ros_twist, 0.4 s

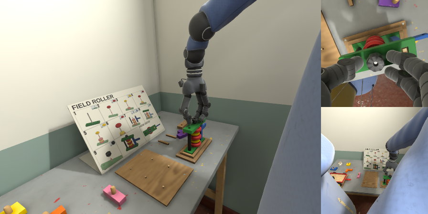R 537 316 159, 0 0 -100, 76 -65 0, 36, tips 0 -30 177, 15 29 178, -15 29 178. Base. Camera -71 275 423, 90 28 -32, 28 -96 -7

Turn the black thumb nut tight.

twist: {linear: {x: -0.003, y: -0.003, z: 0.002}, angular: {x: 0.00, y: 0.00, z: 1.59}}
gripper: {position: 0.036}
thumb: {thumb_x: 0.000, thumb_y: 0.000, thumb_z: 0.000}
index: {index_x: 0.000, index_y: 0.000, index_z: 0.000}
middle: {middle_x: 0.000, middle_y: 0.000, middle_z: 0.000}
cmd_vel: {linear: {x: 0.000, y: 0.000}, angular: {z: 0.000}}
